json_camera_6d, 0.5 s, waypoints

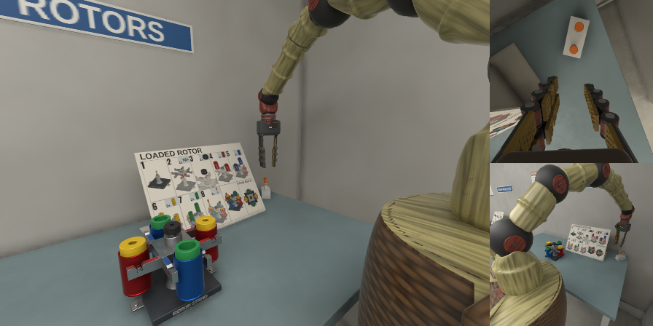R 102 -3 961, 1 99 17, 97 -6 24, 36. Base. Camera 349, -2 -98 -18
{"arm": {"position": [0.102, -0.003, 0.961], "rotation": [-0.242, -0.163, 0.957, 0.970, -0.056, 0.236], "gripper": 0.036}, "base": [0.000, 0.000, 0.000]}

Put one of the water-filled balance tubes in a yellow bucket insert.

{"arm": {"position": [0.097, 0.030, 1.011], "rotation": [-0.143, -0.177, 0.974, 0.990, -0.044, 0.137], "gripper": 0.036}, "base": [0.000, 0.000, 0.000]}
